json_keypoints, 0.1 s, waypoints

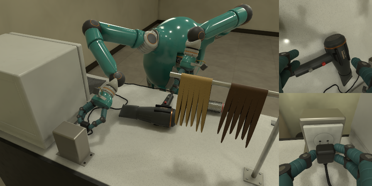R 477 -659 83, 56 -71 -42, -77 -64 6, 29, tips 0 -23 145, 12 24 146, -12 23 146. L 468 -239 146, 24 -34 -91, 45 -79 42, 100, tips 0 59 146, 12 -59 146, -12 -58 147. Camera 1127 -672 632, -79 29 -55, 35 94 -1
{"right": {"points": [409.3, -573.3, 134.1, 495.6, -642.9, 82.0, 457.9, -674.5, 84.9], "thumb": [0.0, -23.2, 144.7], "index": [11.5, 23.5, 146.1], "middle": [-11.5, 23.0, 146.2]}, "left": {"points": [438.3, -197.5, 255.1, 494.5, -286.2, 171.5, 440.7, -191.1, 121.1], "thumb": [0.0, 59.2, 145.7], "index": [11.5, -58.5, 146.4], "middle": [-11.5, -58.0, 146.6]}}

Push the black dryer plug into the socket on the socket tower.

{"right": {"points": [418.3, -581.9, 134.5, 498.9, -656.3, 82.6, 472.1, -678.6, 84.8], "thumb": [0.0, 10.5, 127.2], "index": [11.5, -3.4, 135.2], "middle": [-11.5, -3.9, 134.6]}, "left": {"points": [438.2, -198.0, 255.2, 494.3, -287.0, 171.7, 440.2, -191.5, 121.0], "thumb": [0.0, 59.1, 145.7], "index": [11.5, -58.1, 146.4], "middle": [-11.5, -58.7, 146.5]}}
